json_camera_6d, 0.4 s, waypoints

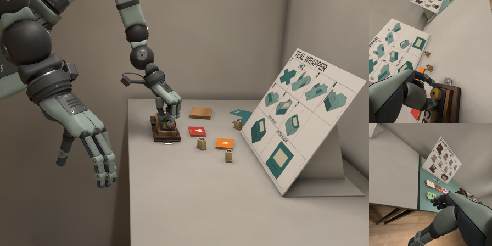R -149 68 686, -4 95 32, 85 20 -48, 81, tips 13 -10 103, 18 89 104, 3 90 105, -11 90 102. L -50 0 1313, -4 95 31, -88 -19 44, 4, tips 2 -27 104, 23 -50 105, 5 -37 59, -8 -35 53. Base. Camera 461, 4 -95 -31
{"right": {"position": [-0.149, 0.068, 0.686], "rotation": [0.518, -0.248, 0.819, 0.854, 0.201, -0.480], "gripper": 0.081, "thumb": [0.013, -0.010, 0.103], "index": [0.018, 0.089, 0.104], "middle": [0.003, 0.090, 0.105], "ring": [-0.011, 0.090, 0.102]}, "left": {"position": [-0.050, 0.000, 1.313], "rotation": [-0.479, 0.255, -0.840, -0.877, -0.185, 0.443], "gripper": 0.004, "thumb": [0.002, -0.027, 0.104], "index": [0.023, -0.050, 0.105], "middle": [0.005, -0.037, 0.059], "ring": [-0.008, -0.035, 0.053]}, "base": [0.000, 0.000, 0.000]}

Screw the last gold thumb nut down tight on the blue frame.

{"right": {"position": [-0.148, 0.068, 0.686], "rotation": [0.518, -0.248, 0.819, 0.854, 0.201, -0.480], "gripper": 0.081, "thumb": [0.013, -0.010, 0.103], "index": [0.018, 0.089, 0.104], "middle": [0.003, 0.090, 0.105], "ring": [-0.011, 0.090, 0.102]}, "left": {"position": [-0.050, 0.001, 1.313], "rotation": [-0.479, 0.255, -0.840, -0.877, -0.185, 0.444], "gripper": 0.011, "thumb": [0.001, -0.021, 0.104], "index": [0.023, -0.055, 0.105], "middle": [0.005, -0.038, 0.058], "ring": [-0.008, -0.035, 0.053]}, "base": [0.000, 0.000, 0.000]}
